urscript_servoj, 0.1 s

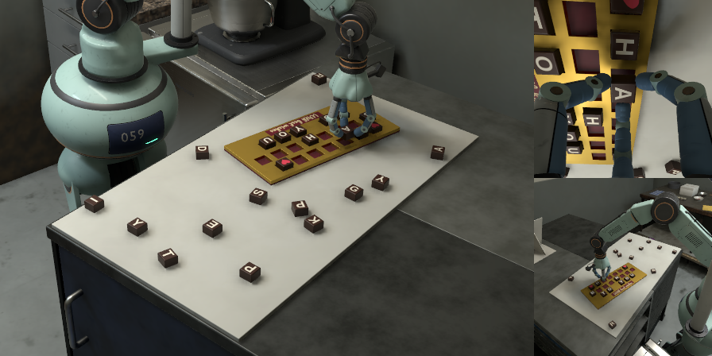R joints -36 41 84 -2 52 60, 465 346 976, 0 1 -100, 93 -38 -1, 30, tips 0 -22 147, 21 12 146, -20 11 146. Torso joints 322. Base. Camera 1744 -713 1962, -69 46 -56, 54 84 3
servoj([-0.6355, 0.7170, 1.4685, -0.0394, 0.8992, 1.0443])
rq_move(201)
set_thumb([0.000, -0.022, 0.147])
set_index([0.021, 0.012, 0.146])
set_middle([-0.020, 0.011, 0.146])
set_torso([0.322])
set_base([0.000, 0.000, 0.0000])

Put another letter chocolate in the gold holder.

servoj([-0.6346, 0.7223, 1.4749, -0.0397, 0.8874, 1.0526])
rq_move(229)
set_thumb([0.000, -0.018, 0.145])
set_index([0.017, 0.008, 0.144])
set_middle([-0.018, 0.010, 0.146])
